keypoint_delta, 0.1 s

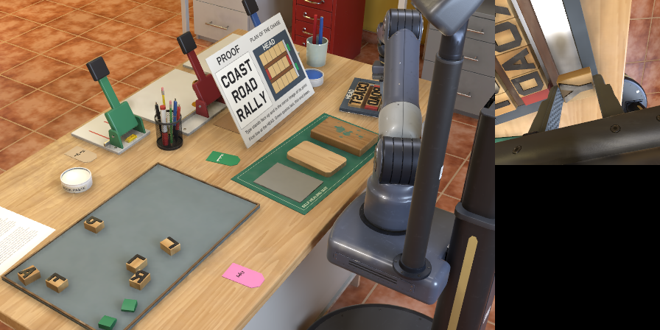R 468 1122 1998, 14 99 -5, 93 -15 -34, 41. Base. Camera 1189, 0 57 82, 100 0 0

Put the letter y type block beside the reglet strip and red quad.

R498505501511500496500499500 B500500500
